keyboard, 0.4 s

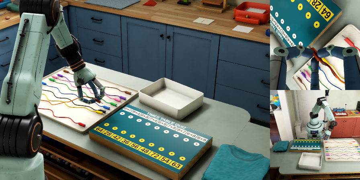R -167 757 1261, 44 87 -22, -78 49 39, 11, tips 0 -13 131, 12 7 131, -13 7 131. Base. Camera 1669, -1 49 87, 100 2 0

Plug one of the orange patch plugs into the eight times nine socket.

> d67 r75 s56 x11 index -2 -1 -1 middle 2 -1 -1
